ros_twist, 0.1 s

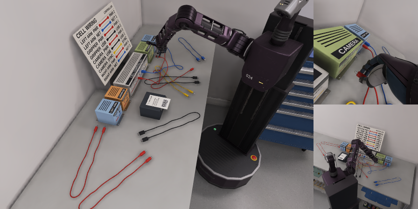R 200 -626 59, 10 -15 -98, -85 -53 0, 7, tips 13 29 104, 21 48 105, 5 48 105, -8 34 48, -18 34 44. Base. Camera 993 237 831, -45 -51 -73, -74 67 0

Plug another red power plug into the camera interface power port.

twist: {linear: {x: 0.024, y: -0.049, z: -0.011}, angular: {x: 0.00, y: 0.00, z: 0.00}}
gripper: {position: 0.000}
thumb: {thumb_x: 0.000, thumb_y: 0.000, thumb_z: 0.000}
index: {index_x: 0.000, index_y: 0.000, index_z: 0.000}
middle: {middle_x: 0.000, middle_y: 0.000, middle_z: 0.000}
ring: {ring_x: 0.000, ring_y: 0.000, ring_z: 0.000}
little: {little_x: 0.000, little_y: 0.000, little_z: 0.000}
cmd_vel: {linear: {x: 0.000, y: 0.000}, angular: {z: 0.00}}
